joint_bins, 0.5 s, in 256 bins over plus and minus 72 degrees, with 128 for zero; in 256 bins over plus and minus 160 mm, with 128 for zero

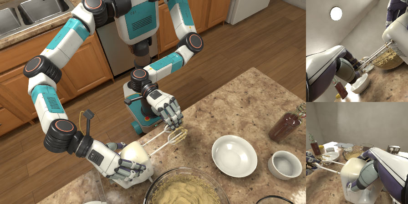R joints 65 65 -55 72 121 -48 -6, 630 -375 155, 13 65 -75, 98 4 20, 79, tips 15 2 122, 21 98 121, 4 94 123, -12 92 120, -28 92 103. L joints 61 -11 -77 78 -33 -84 78, 606 -210 143, 78 6 -62, -62 1 -78, 11, tips 16 -33 121, 20 -61 122, 4 -59 123, -13 -56 119, -28 -58 108. Torso joints 429. Camera 861 -389 726, -53 25 -81, 54 83 -9

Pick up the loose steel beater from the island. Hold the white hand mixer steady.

128 128 128 128 128 128 128 175 128 128 128 128 128 128 128 128 128 128 128 128 128 128 128 131 127 125 126 131 126 131 0 127 128 128 128 128 128 128 128 128 128 128 128 128 128 128 128
